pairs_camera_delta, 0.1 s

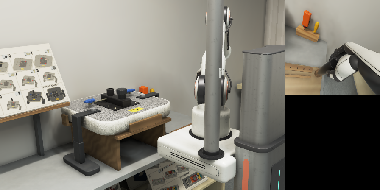R 373 -22 2017, 3 96 27, -38 -23 89, 36, tips 21 38 176, 34 95 178, 8 96 178, -14 59 80, -31 59 73. Base. Camera 748, -3 -96 -27

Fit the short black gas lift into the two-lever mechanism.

position x=-2 y=-17 z=-6 rotation rx=+0.1 ry=+0.0 rz=+0.0 grip=-15 thumb thumb_x=+4 thumb_y=+39 thumb_z=-14 index index_x=-3 index_y=-19 index_z=-6 middle middle_x=+0 middle_y=-19 middle_z=-8 ring ring_x=-1 ring_y=+1 ring_z=-1 little little_x=+0 little_y=+1 little_z=-1 | base forward=+0 left=+0 turn_left=+0.0
